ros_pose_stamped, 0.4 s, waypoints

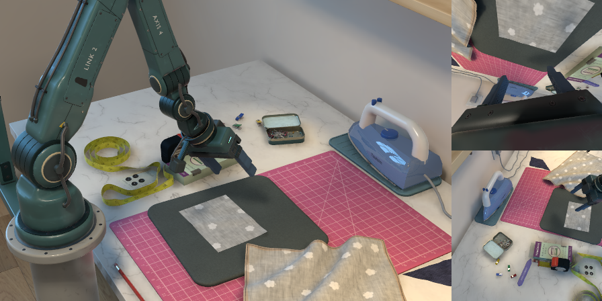R 394 48 132, 55 1 -84, -43 86 -27, 81. Camera -251 -1115 968, 41 76 -51, 87 -49 -2
pose: {position: {x: 0.3941, y: 0.0478, z: 0.1321}, orientation: {x: -0.254, y: 0.924, z: -0.068, w: 0.277}}
gripper: {position: 0.0809}

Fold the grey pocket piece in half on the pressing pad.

pose: {position: {x: 0.3728, y: 0.0408, z: 0.0739}, orientation: {x: -0.015, y: 0.973, z: 0.005, w: 0.231}}
